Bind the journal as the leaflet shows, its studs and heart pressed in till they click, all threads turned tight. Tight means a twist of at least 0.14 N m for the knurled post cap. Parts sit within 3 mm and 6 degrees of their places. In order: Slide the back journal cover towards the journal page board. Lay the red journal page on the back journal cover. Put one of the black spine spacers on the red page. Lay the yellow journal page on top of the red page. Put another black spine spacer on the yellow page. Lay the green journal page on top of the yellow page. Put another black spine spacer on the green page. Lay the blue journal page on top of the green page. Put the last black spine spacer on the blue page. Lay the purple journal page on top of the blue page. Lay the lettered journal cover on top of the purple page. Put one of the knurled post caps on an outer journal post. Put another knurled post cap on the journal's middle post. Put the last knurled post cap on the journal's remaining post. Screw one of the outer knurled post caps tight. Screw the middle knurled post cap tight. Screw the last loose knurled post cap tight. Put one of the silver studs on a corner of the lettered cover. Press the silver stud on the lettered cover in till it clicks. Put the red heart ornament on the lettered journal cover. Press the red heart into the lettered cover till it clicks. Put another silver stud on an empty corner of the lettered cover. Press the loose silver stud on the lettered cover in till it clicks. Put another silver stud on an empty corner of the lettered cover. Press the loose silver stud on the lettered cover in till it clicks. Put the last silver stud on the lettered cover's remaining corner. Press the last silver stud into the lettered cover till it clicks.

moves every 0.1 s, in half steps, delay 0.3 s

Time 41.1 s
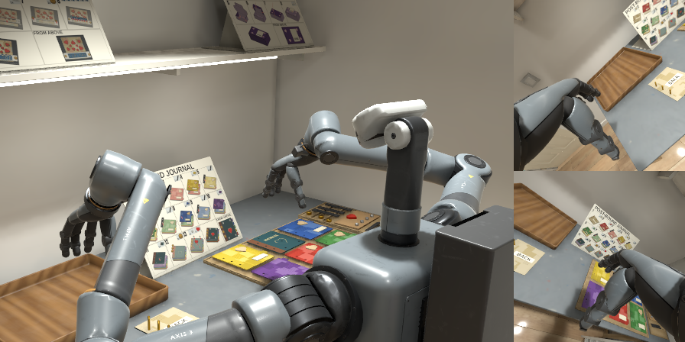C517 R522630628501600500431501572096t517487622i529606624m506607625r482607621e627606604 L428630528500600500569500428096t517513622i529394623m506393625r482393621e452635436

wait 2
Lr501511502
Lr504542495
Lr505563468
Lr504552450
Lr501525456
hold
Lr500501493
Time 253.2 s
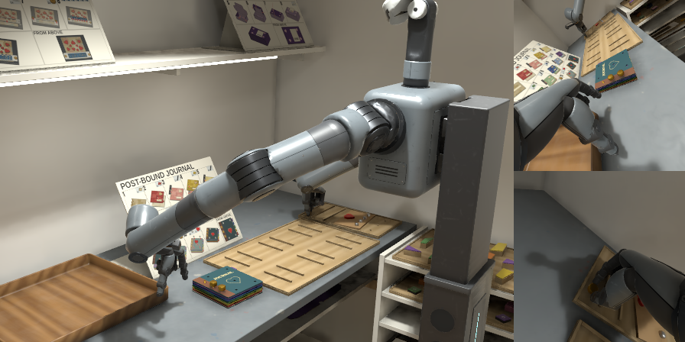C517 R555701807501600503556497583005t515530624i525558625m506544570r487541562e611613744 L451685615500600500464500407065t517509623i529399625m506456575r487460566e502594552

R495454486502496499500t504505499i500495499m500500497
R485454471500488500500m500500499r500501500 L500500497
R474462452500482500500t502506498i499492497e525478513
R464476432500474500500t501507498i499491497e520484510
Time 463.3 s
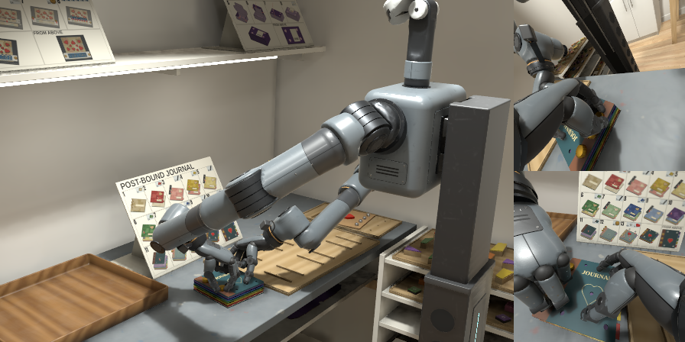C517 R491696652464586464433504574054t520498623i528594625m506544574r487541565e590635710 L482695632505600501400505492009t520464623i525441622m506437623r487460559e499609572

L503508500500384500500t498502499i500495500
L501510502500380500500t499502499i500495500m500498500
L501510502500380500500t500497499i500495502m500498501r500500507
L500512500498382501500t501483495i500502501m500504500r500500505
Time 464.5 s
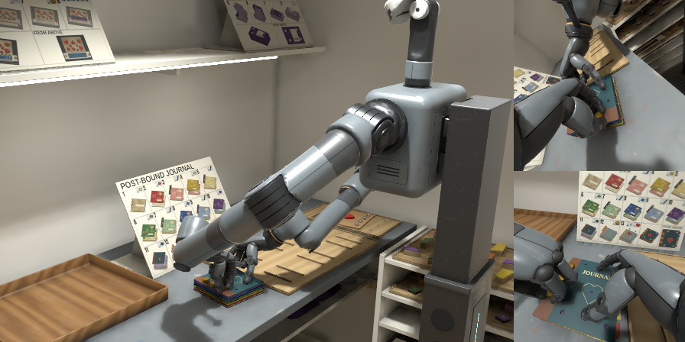C517 R491696652465586464433504574054t520498624i528595625m506544574r487541565e590635710 L483695632503600504434505425009t517464622i525441622m506436623r487459560e506608556

Lt500479492i500506498m500506497
Lt498482493i500505498m500505498r500499499
Lt497484494i500504499m500504499
L502512499500498500500t498488496i500503499m500503499
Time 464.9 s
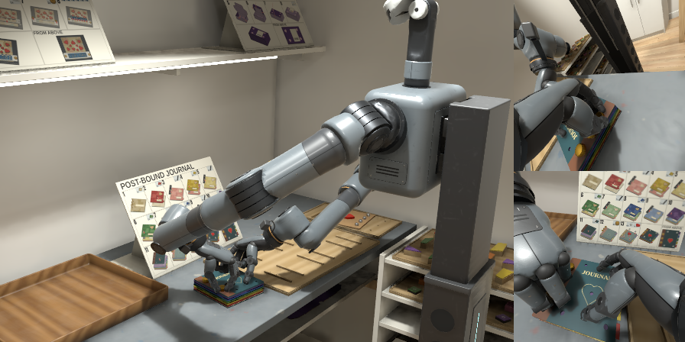C517 R491696653464586464433504574054t520498623i528594625m506544574r487541565e590635710 L482695632505600501402505481009t520464623i525440623m506437623r487458557e500609570

L504510499500460500500t499495499i500501500m500501500
L504508499500412500500t501500500i500499500m500499500r500501501
L504506499500388500500t502501500i500498501
L503506500501382502500t499498500i500495502m500498502r500502510
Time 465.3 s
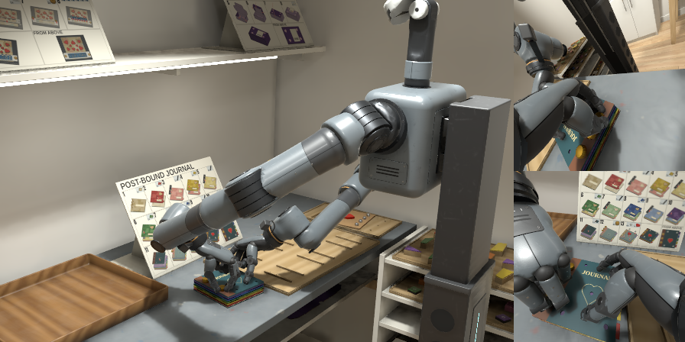C517 R491696652465586464433504574054t520498623i528594625m506544574r487541565e590635710 L482695632504600501403504477010t519465623i525441623m506437623r486458557e501609567

L501508502501380502500t498488497i500499501m500503500r500501508
L500510500501390502500t500478492i500505499m500508498r500500503
L499512498500470500500t503473489i499510497m500512496r500500497
L497514500502560499500t506476491i499508498m500511496r500500497
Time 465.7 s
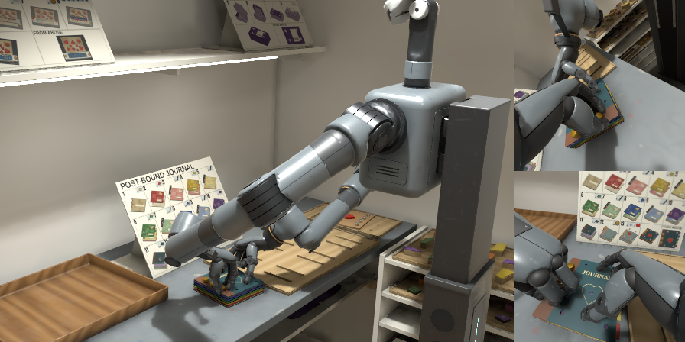C517 R491696652465586464433504574054t520498623i528595625m506544574r487541565e590635710 L483695632502600504451504413013t518467623i525440623m506435624r487460562e512605547

L496514501500608497500t506479492i499507498m500510496r500500497
L496512501500620497500t504482494i500505499m500507498r500500497
L497512500499624498500t501486495i500504499m500505498
L497512502499622498500t498488496i500503499r500499497
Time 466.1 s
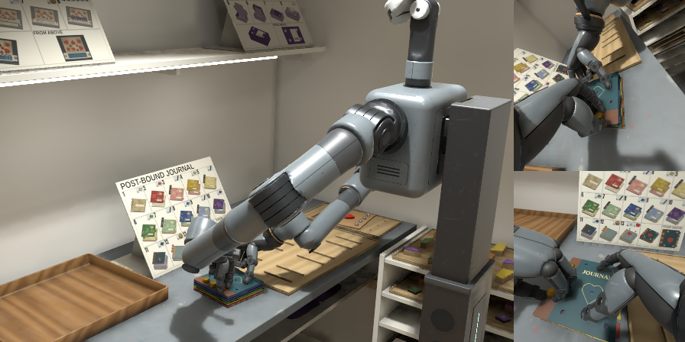C517 R491696652465586463433504574054t520499624i528595625m506544574r487541565e590635710 L483695632501600505462505408010t516465623i525441623m506436624r487460562e512605546

L500510503497622500500t497490497i500502500m500503499
L500510503497612500500t497492497i500501499
L501508502499534498500t498496499i500499500m500501500r500501501
L502506503500442500500t498500500m500499500
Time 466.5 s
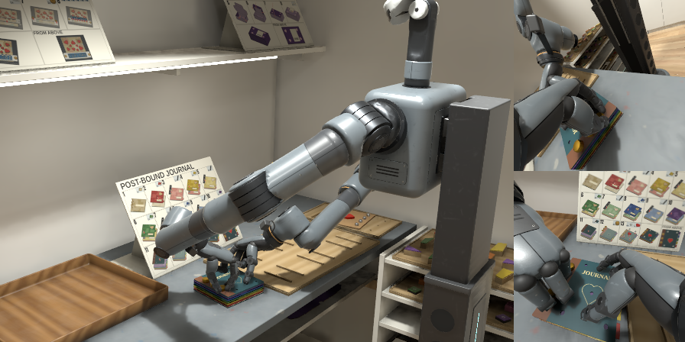C517 R491696652464586464433504574054t520498623i528594625m506544574r487541565e590635710 L483695632505600502402505481009t521465623i525441623m506437623r487459558e499609572

L503506500500394500500t498501500i500497501m500498501
L502506499500384500500t499501500i500497501m500498501
L502508499500380500500t500501500i500496501m500497501
L500510500501380502500t496500500i500497502r500500508
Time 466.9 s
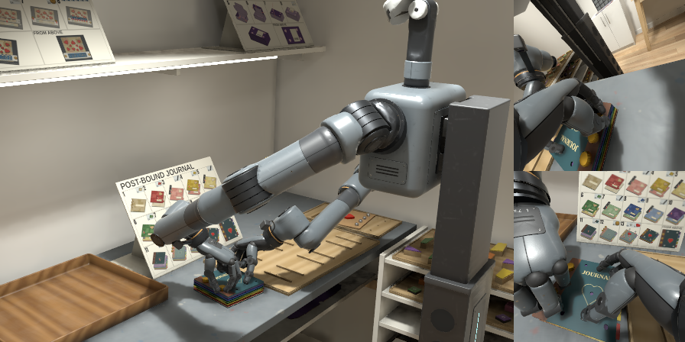C517 R491696653464586464433504574054t520498623i528594625m506544574r487541565e590635710 L483695632504600501402504483011t521466624i525441623m506437623r487460558e501609567

L502512499500380503500t497496499i500497501m500499501e561486411
L502514499500392500500t498487496i500501500m500504499r500500505e551482431
L497514500502470499500t502479493i500504499m500508498r500499498
L494514499502560499500t504478492i500505498m500509497r500500497
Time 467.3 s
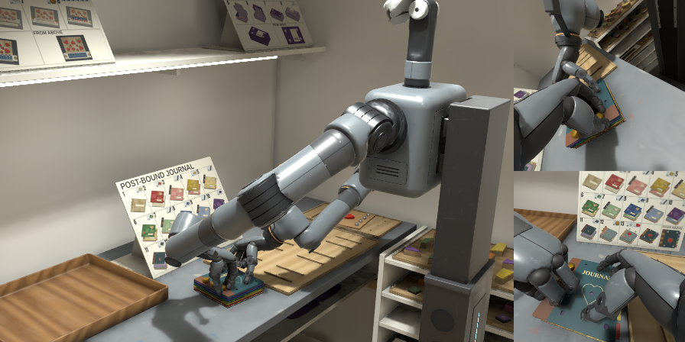C517 R491696652465586464433504574054t520498623i528595625m506544574r487541565e590635710 L483695632502600504451505413014t518468624i525441623m506434624r487460562e512606547

L494514499500608500500r500500497
L496514501499620498500t502482493r500500497
L497512502499620498500t499484494
L497512502499622498500t500483494r500500497
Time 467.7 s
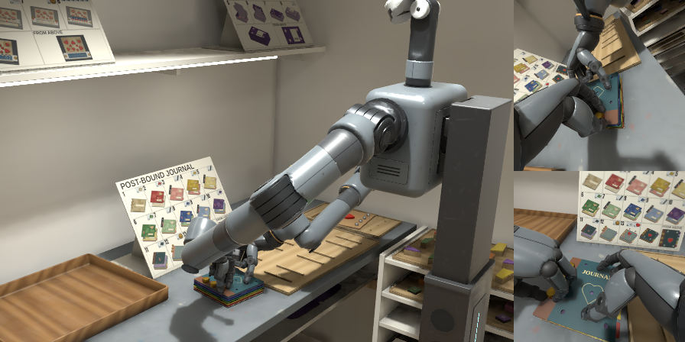C517 R491696652465586463433504574054t520499624i528595625m506544574r487541565e590634710 L483695632502600505452505412010t518464623i525440623m506436624r487459563e510608551

L500510503498622497500t500481493i500505499m500508498r500499497
L500508503498612497500t500484494i500504499m500506498
L501506502499534498500t498494498i500501500m500502500r500500501
L504506502500442500500t496501500i500497500m500499500
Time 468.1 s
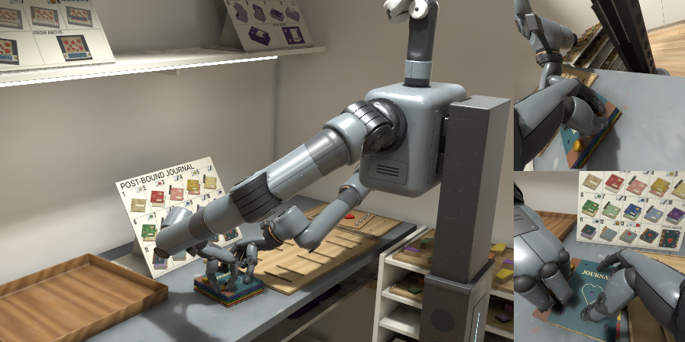C517 R491696652465586464433504574054t520498623i528594625m506544574r487541565e590634710 L483695632504600502405504471008t520464623i525442622m506437623r487459560e501609566

L506506501500394500500t497502500i500496500m500498500
L503506500500384500500t498502500i500496501m500497501
L501508502500380500500t499501500i500496501m500497501
L500510500500380500500t497501500i500494503m500498502r500501507
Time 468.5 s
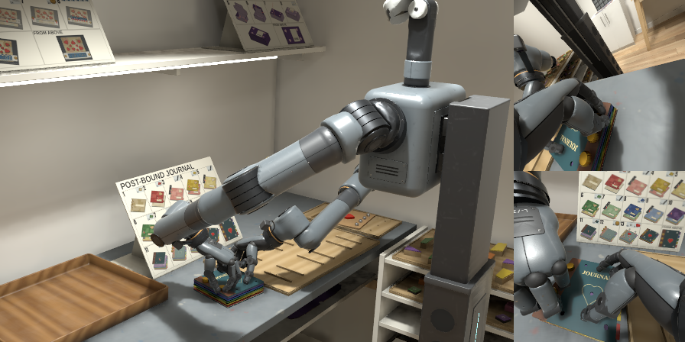C517 R491696653464586464433504574054t520498623i528594625m506544574r487541565e590635710 L483695632504600500400504493008t522464623i524443622m506437623r487459559e499609572

L502512499500380500500i501493502m500501502
L502514499501390502500
L499514498500470500500m500503501
L496514495499562498500t501495499i500500501m500499500
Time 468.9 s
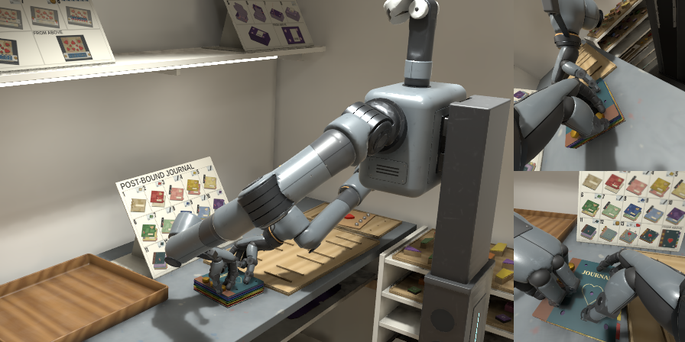C517 R491696652465586464433504574054t520498623i528594625m506544574r487541565e590634710 L483695632502600504451505413015t518468623i525440623m506434623r487460563e512606547

L496514498499608498500t502483495i499507499m500505498r500499498
L498514497499618498500t503473489i499514496m500510495r500500497
L496514495499622498500t503470487i499515496m500512495
L497512500499622498500t502473488i499509497r500500497
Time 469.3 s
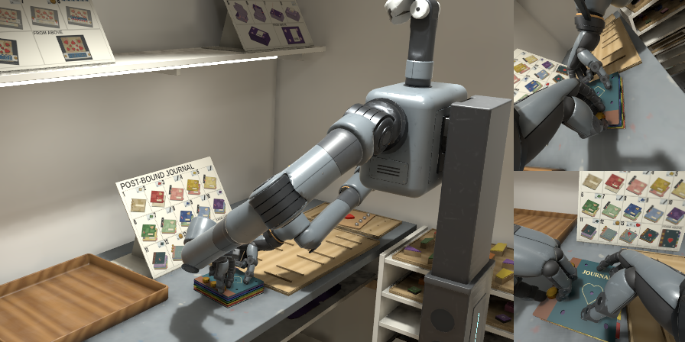C517 R491696652465586463433504574054t520499624i528595625m506544574r487541565e590634710 L483694633501600505461505408015t517468623i525435624m506436624r487460567e512606547

L498510501497622500500t501476490i500505499r500500497
L498510504497610500500t499481493i500503499m500509497r500500498
L501508504499534498500t498494498i500499500m500503499r500500501
L502506503499444498500t497502500i500497500m500499500r500500502
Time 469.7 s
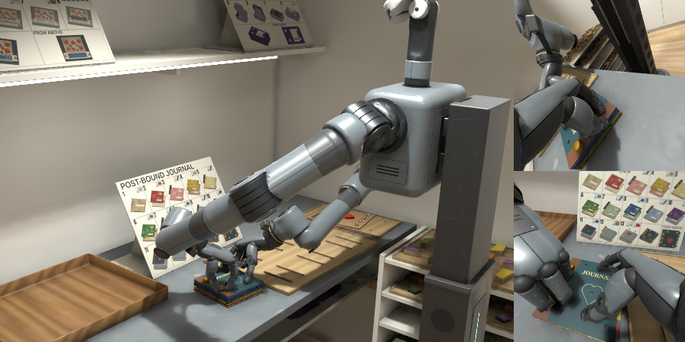C517 R491696652465586464433504574054t519498623i528594625m506544574r487541565e590634710 L483695632504600502402505481007t521463622i524443622m506437623r487460563e499609571

L504506502500394500500t496503500i500496500
L501506502500382500500t497503500i500496501m500498501
L501508502500382500500t498503500i500496501m500497501
L500510500500382500500t497502501i500494503m500496502r500500503
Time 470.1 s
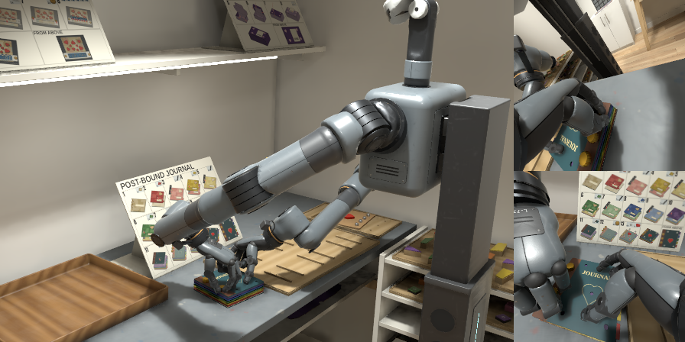C517 R491696652465586464433504574054t519498623i528594625m506544574r487541565e590634710 L483695632504600501402504483008t522464623i524443622m506437622r487460563e501609567

L500512500501380502500t497502501i500497503
L499514498501390502500t499496499i500495502m500499501e551482429
L498514497500470500500t502481493i500501499m500507498r500499499e520504480
L495516496500560500500t505469487i499508496m500514495r500500497
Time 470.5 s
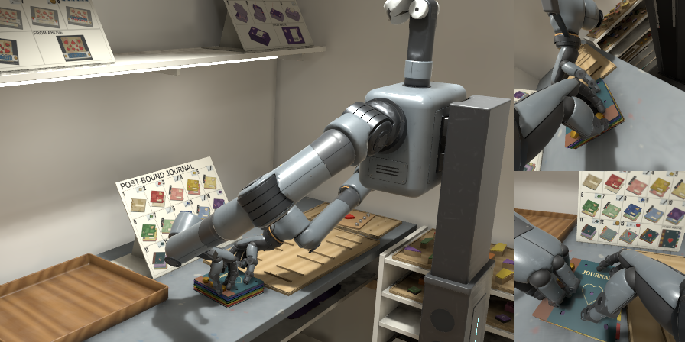C517 R491696652465586463433504574054t519498623i528594625m506544574r487541565e590634710 L484695633503600504451505413015t518469623i525441623m506434623r487460565e512606547

L493514500500608497500t505468486i499512496m500516494
L496514501500620497500t505468485i499513496m500515494r500500497
L497512500499622498500t502471486r500500497
L497512502499616498500t501474487i499509497m500513495
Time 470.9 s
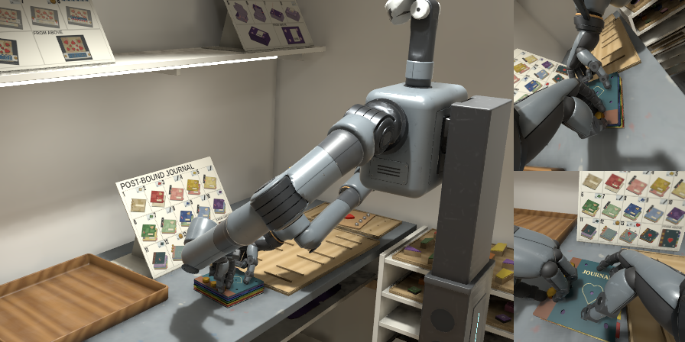C517 R491696652465586463433504574054t520499624i528595625m506544574r487541565e590635710 L483695632502600505453505412009t517464622i525440622m506436623r487460564e510608550

L498510504499578498500t500477489i500505498m500511496r500500497
L500510503499532498500t499480491i500503499m500508497
L501510502t497484493i500501500m500507498r500499497
Lt496486495i500500501m500506499
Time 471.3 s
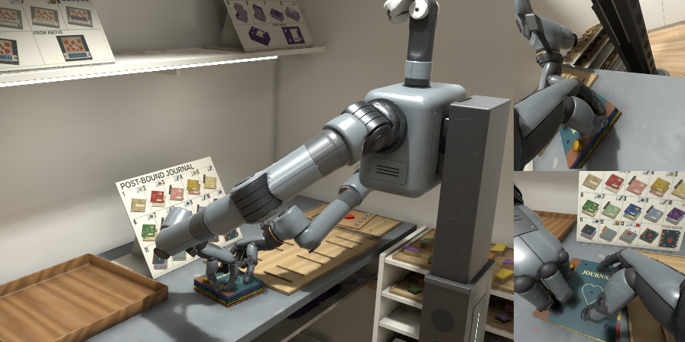C517 R491696653465586464433504574054t519498623i528594625m506544574r487541565e590635710 L482695632505600502403505476005t521462622i524444622m506437623r487460561e501610569

Lt497490496i500499500m500504499
Lt499496499m500502500r500500501
L501508502500498500500t500500499i500499500m500499500r500501501
L501508502500472500500t500501500i500499500
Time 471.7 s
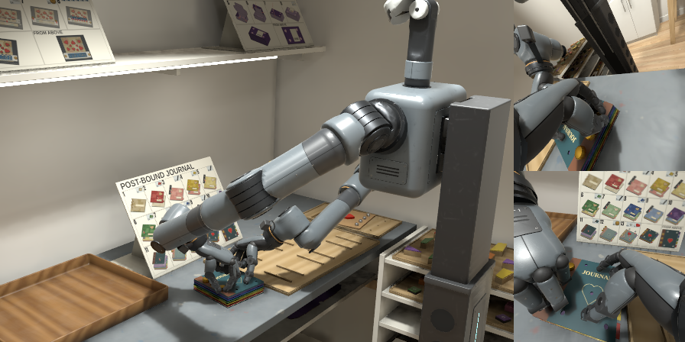C517 R491696652465586464433504574054t519498623i528594625m506544574r487541565e590635710 L483695632505600501402505482005t521462622i524445622m506437623r487459558e500610570

L501506502500442500500t500501499i500498500m500497500
L501506502500426500500t500501500i500496501m500497501
L501506502500422500500t500501500i500496501m500497501
L500506500500420500500t500501500i500496501m500497501
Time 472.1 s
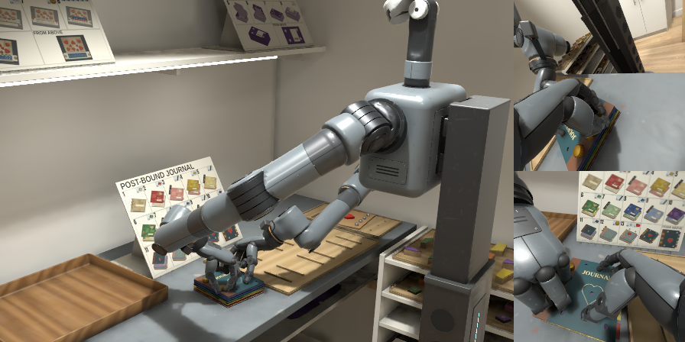C517 R491696652465586464433504574054t519498623i528594625m506544574r487541565e590635710 L483695632504600502408505461009t522465622i524444621m506435622r487460559e503610564

L500508500500422500500i500496501m500497501
L500510500500450500500
L499510498500480500500t501500500
Lt502500500
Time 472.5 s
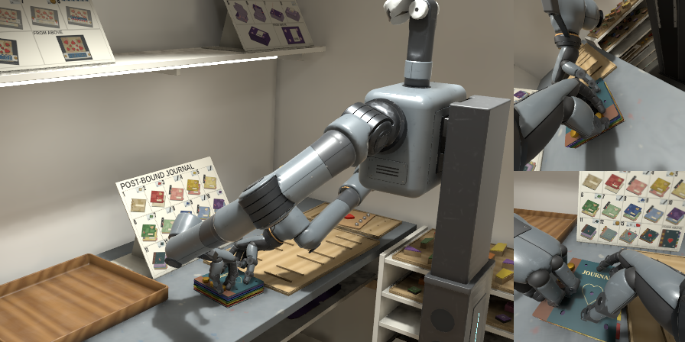C517 R491696652465586464433504574054t519498623i528594625m506544574r487541565e590635710 L483695632503600504445505417014t521467622i525440622m506433623r487460559e510608550

hold
L498510501
L498508501t497506502i501492503m500498502r500500507
L498508504t496504502m500502502r500500508
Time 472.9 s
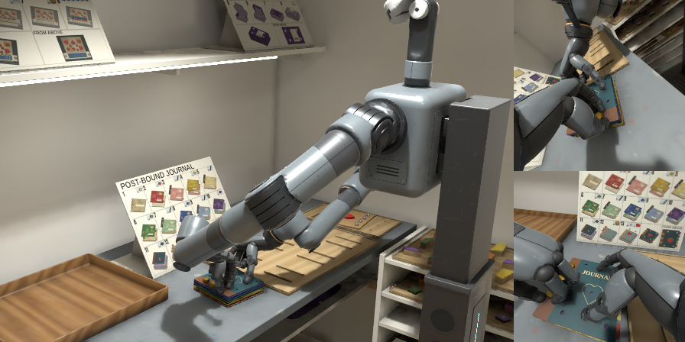C517 R491696652465586463433504574054t519498623i528594625m506544574r487541565e590635710 L483695632502600505452505412015t521467622i525440622m506432623r487460559e511607548

Lt496500501i501494502
L497510502t498497500m500504501
Lt499495500m500504501
Lt499500500m500504500
Lm500505500
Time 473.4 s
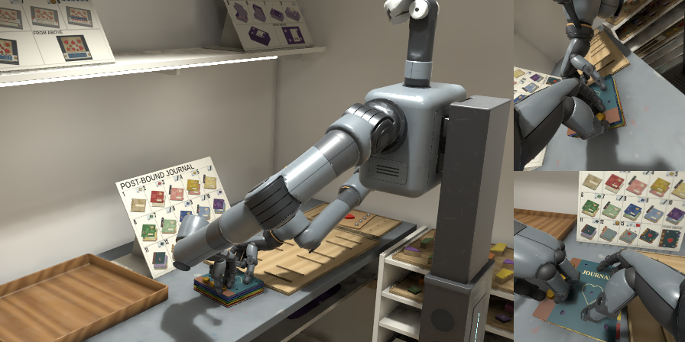C517 R491696652465586463433504574054t519498623i528594625m506544574r487541565e590635710 L483695633502600505452505412019t517470624i525436624m506433624r487460566e511607549

Lm500505500
Lm500504500
Lm500504500
Lm500499500
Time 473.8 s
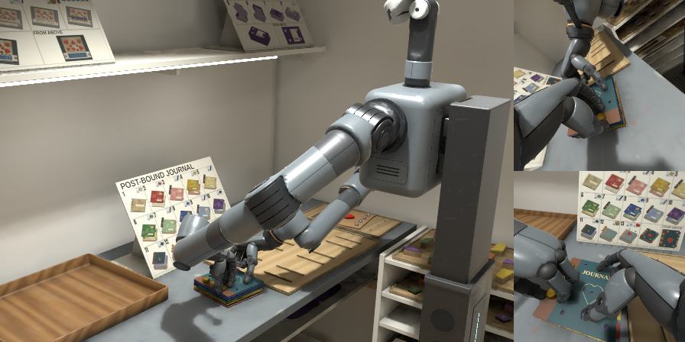C517 R491696652465586463433504574054t519498623i528594625m506544574r487541565e590635710 L483694633502600505452506412018t517470624i525434624m506437624r487460567e511607549

Lt501486496i500505499m500505498r500500499
Lt503472490i499512497m500511495r500500497
L496510498499504498500t505462482i498519493m500517491
L497510500499528498500t504465483i499516494r500500497
L498508501500552500500t504466483i499511496m500519491r500500497
L498508501500564500500r500500497
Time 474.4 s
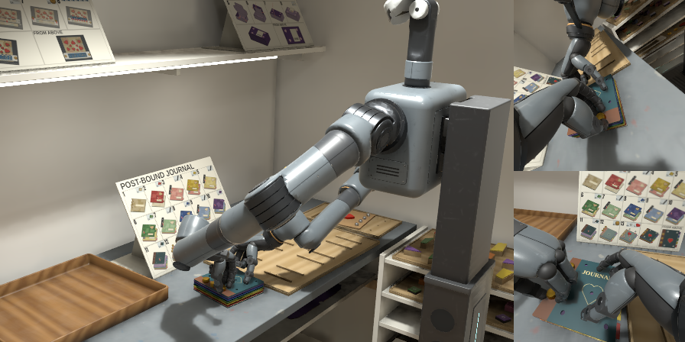C517 R491696652465586464433504574054t519498623i528594625m506544574r487541565e590635710 L483695633502600505452506412011t517466623i525439623m506439624r487460565e511607549

L498508501499568498500r500500497
L498508501499570498500
L498508501497568500500t502467484r500499497
L498508501497568500500
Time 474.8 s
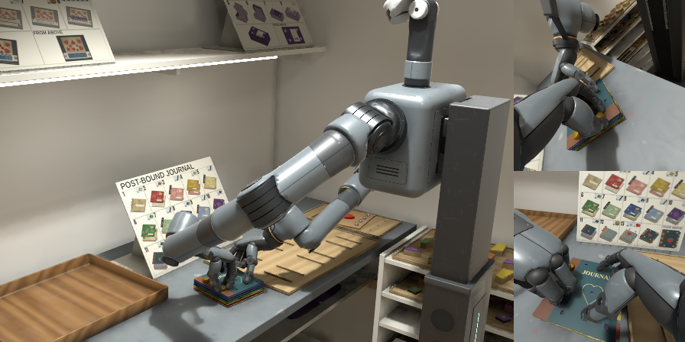C517 R491696652465586464433504574054t519498623i528594625m506544574r487541565e590635710 L483695633504600504420506440009t519465623i525440623m506439624r487460561e505609558

L500508500497566500500t500473488i499509497m500515493
L500508500499544498500t499489497i500504499m500506498r500501501
L500508500499520498500t498500500i500499500m500499500r500501502
Lt497501500i500499500m500498500
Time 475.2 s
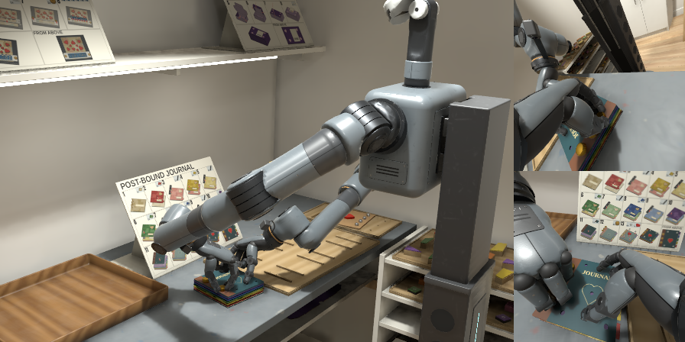C517 R491696652465586464433504574054t519498623i528594625m506544574r487541565e590635710 L482695633505600502402505479009t521465623i525440623m506440624r487459558e501610568

Lt497501499i500498500m500497500
Lt497501499i500497500m500497500
L499506498t497505500i501493501m500494501r500500501
Lt496509500i501488501m500490501r500500503
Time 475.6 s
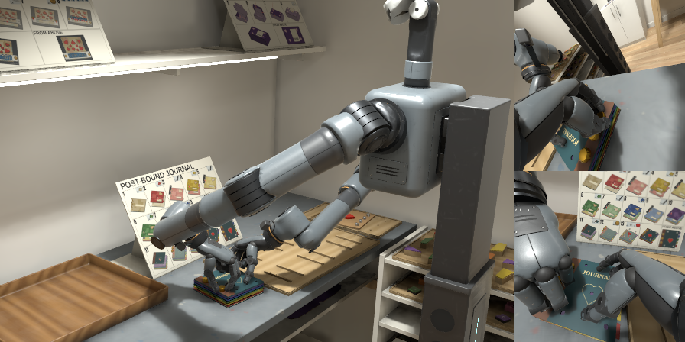C517 R491696652465586464433504574054t519498623i528594625m506544574r487541565e590635710 L483695633505600501400505492013t522468623i525439623m506439623r487460560e499610573

Lt496510501i501486502m500489502r500500505
Li501486502m500490502r500500505
L500506500500496500500t499501501m500494502
L500504500500468500500t500498500r500500502
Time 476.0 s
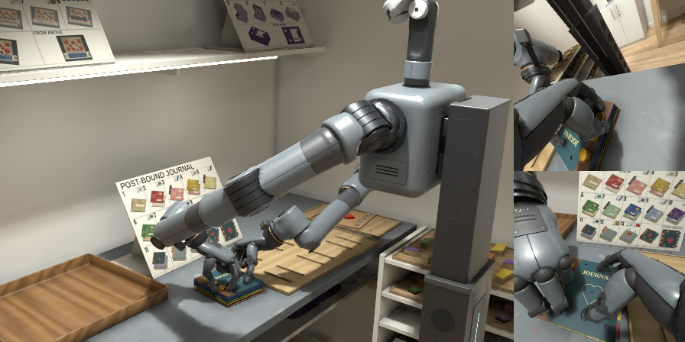C517 R491696652465586464433504574054t519498623i528594625m506544574r487541565e590635710 L482695633505600501400505493025t518474623i525432623m506433623r487460562e499610573

L502504499500434500500
L499504496498416501500i500499500m500499501
L498504497498412501500t500499500i499506500m500501501
L499508498500410500500i499509500m500502501
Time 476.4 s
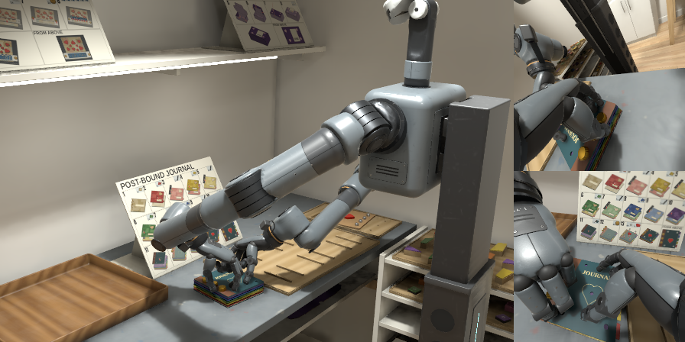C517 R491696652464586463433504574054t519498623i528594625m506544574r487541565e590635710 L483695633505600502405505469036t517477624i526421625m506426625r487460566e501610567

L499510498500414500500t500498500i500502500
L498510497498444501500t500496500i500504500m500505500
Lt500496500i499507500m500506500
L494510499500496500500t500496500i499507500
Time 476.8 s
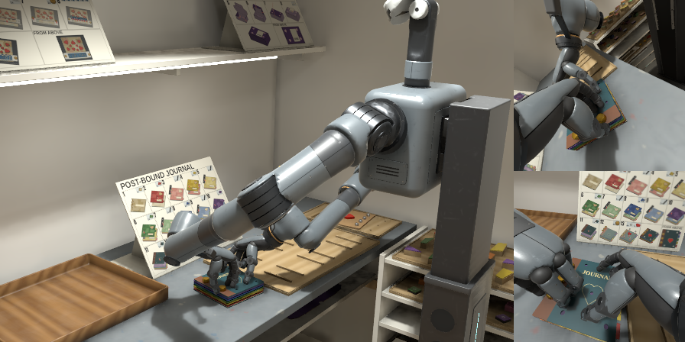C517 R491696652465586463433504574054t520498623i528594625m506544574r487541565e590635710 L484694633504600504444506418032t517476624i526428625m506427625r487460566e509608551

Lt500496500i499508500m500506500
Lt500499500i499509499m500506500
Lt500501500i499509499m500506500
Li499510499m500506500
